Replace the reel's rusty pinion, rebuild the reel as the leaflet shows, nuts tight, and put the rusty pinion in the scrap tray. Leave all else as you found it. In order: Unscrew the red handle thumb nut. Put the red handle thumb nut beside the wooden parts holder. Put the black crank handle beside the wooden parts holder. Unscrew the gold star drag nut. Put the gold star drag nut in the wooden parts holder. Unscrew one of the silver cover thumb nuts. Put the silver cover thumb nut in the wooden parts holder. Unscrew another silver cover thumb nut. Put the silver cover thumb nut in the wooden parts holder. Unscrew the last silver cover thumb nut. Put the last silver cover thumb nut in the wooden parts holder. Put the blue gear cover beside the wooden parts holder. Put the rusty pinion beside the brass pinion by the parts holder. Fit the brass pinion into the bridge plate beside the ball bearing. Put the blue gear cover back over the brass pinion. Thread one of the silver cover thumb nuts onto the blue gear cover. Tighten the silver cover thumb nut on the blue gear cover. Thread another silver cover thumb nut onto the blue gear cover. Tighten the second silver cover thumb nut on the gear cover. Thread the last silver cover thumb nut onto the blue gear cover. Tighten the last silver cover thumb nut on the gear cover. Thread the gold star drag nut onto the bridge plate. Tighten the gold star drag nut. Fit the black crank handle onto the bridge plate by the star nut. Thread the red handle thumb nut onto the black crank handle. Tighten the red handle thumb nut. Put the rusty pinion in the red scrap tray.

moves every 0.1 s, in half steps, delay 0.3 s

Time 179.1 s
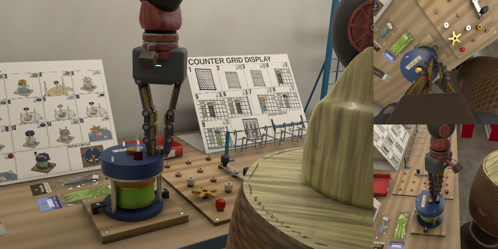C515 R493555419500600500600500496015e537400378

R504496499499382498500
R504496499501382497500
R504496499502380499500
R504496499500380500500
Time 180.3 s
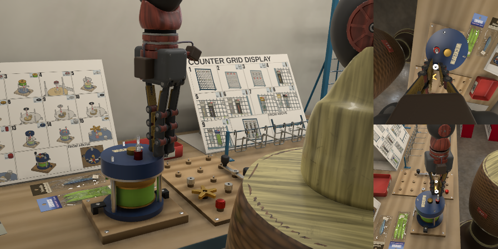C515 R493555419500600500422500563015e537400378

R504496499502382499507
R504496499502390499500
R502496499500428500500
R502498499500470500500
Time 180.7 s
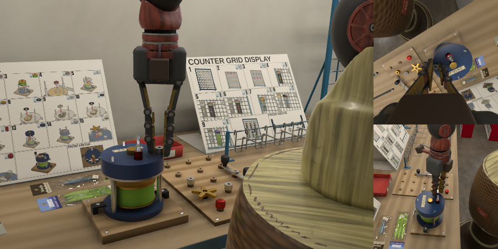C515 R493555419500600500401500485015e537400377

hold
hold
hold
hold
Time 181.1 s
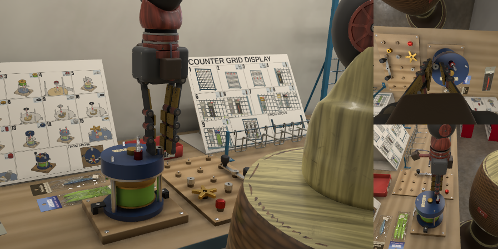C515 R493555419500600500417500445022e537400377

R502498499500546500500
R502498499500592500500
R502496499500618500500
R502496499500618500500
R502496499498618501500
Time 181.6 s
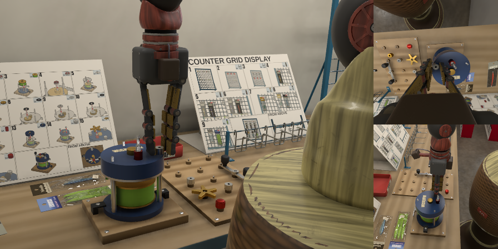C515 R493555419500600500407500463022e537400377

R502498499498618501500
R503498501500618500500
R503498501500618500500
R502498499501618502500
